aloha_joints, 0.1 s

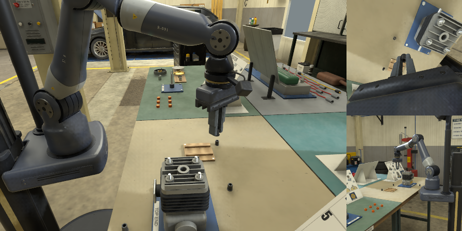R joints 35 36 68 0 76 -148, 478 -296 224, 0 -1 -100, -92 -39 0, 12. Torso joints 540. Base. Camera 243 -713 505, 25 86 -46, 96 -29 -3
[0.616, 0.630, 1.182, -0.002, 1.322, -2.590, 0.11, 0.540, 0.000, 0.000, 0.000]

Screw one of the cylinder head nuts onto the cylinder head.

[0.733, 0.623, 1.188, -0.002, 1.323, -2.655, 0.07, 0.540, 0.000, 0.000, 0.000]
